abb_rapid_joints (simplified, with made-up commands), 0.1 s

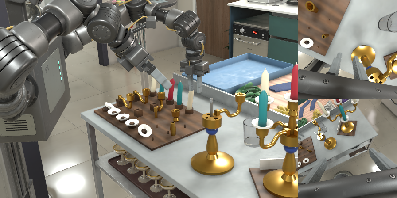R joints 146 55 -105 121 -69 18 144, 497 -277 525, 55 30 -78, 39 -92 -8, 110. L joints 112 22 -123 74 -72 25 12, 625 275 263, 1 2 -100, 79 -61 -1, 30. Torso joints 921. Camera 542 -1300 889, -6 92 -39, 100 4 -7
T_ROB_R: MoveAbsJ [146.1,54.5,-105.0,121.3,-68.8,18.0,144.0], v10, fine, tool0;
T_ROB_R: g_MoveTo 110.0;
T_ROB_L: MoveAbsJ [112.2,22.2,-123.4,74.1,-72.4,25.3,11.9], v10, fine, tool0;
T_ROB_L: g_MoveTo 29.6;
Set_torso [921.0];

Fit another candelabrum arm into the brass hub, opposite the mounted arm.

T_ROB_R: MoveAbsJ [146.1,54.3,-105.0,121.4,-68.8,17.9,144.3], v20, fine, tool0;
T_ROB_L: MoveAbsJ [113.5,30.1,-124.5,80.8,-72.1,23.1,17.2], v400, fine, tool0;
